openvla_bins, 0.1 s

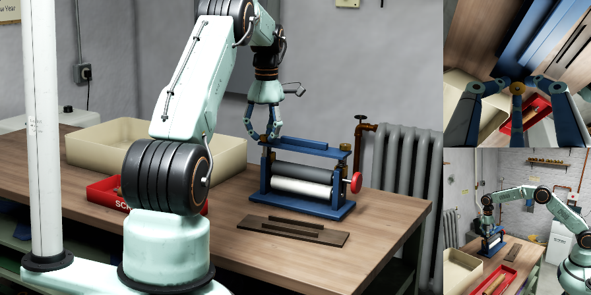R 115 -33 1615, 1 96 29, -46 26 -85, 29, tips 0 -21 146, 20 11 146, -20 11 147. Base. Camera 638, 0 -95 -30

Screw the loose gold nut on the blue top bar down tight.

128 128 128 128 128 128 45 128 126 128 128 128 128 131 126 127 128 128 128
